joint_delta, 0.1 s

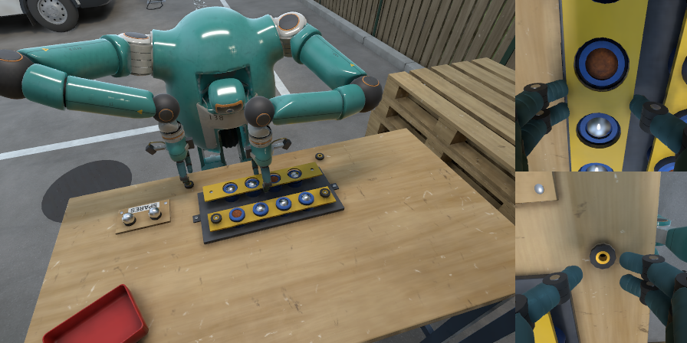R joints 105 68 -103 142 83 -65 -84, 281 -172 903, 0 0 -100, -100 2 0, 33, tips 0 -26 145, 12 24 146, -12 25 147. L joints 79 39 -64 114 -100 97 88, 368 48 904, -2 0 -100, 100 0 -2, 52, tips 0 33 145, 12 -35 146, -12 -35 146. Torso joints 473. Base. Camera 924 -73 1493, -70 14 -70, 24 97 -5

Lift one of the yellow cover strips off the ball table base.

Ri500500500m500499500 L508502507502511507503485t500472491i500524494m500524495 B500500500
